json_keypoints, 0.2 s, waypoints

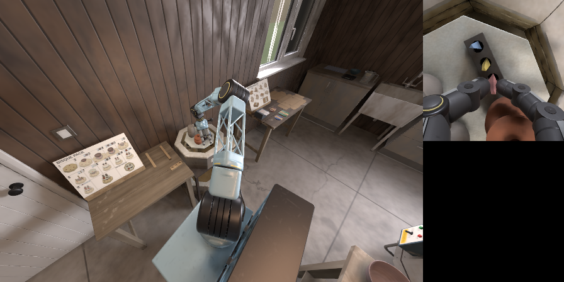R 607 -561 153, -11 -14 -98, -77 64 0, 6, tips 0 -16 176, 30 119 162, 0 13 178, -30 118 163. Base. Head -52 46. Camera -11 139 1031, 42 -55 -72, -79 -61 0
{"arm": {"points": [620.4, -544.5, 271.1, 617.0, -569.4, 153.0, 597.1, -552.8, 152.9], "thumb": [0.0, -16.2, 175.7], "index": [30.3, 118.6, 162.4], "middle": [0.0, 12.9, 178.3], "ring": [-30.3, 118.0, 162.9]}, "base": [0.0, 0.0, 0.000], "head": [-0.913, 0.803]}

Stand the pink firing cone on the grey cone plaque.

{"arm": {"points": [620.8, -544.6, 271.3, 614.8, -567.7, 153.3, 599.5, -554.8, 153.2], "thumb": [0.0, -15.5, 175.8], "index": [30.3, 118.6, 162.5], "middle": [0.0, 9.3, 176.9], "ring": [-30.3, 119.8, 161.8]}, "head": [-0.902, 0.803]}
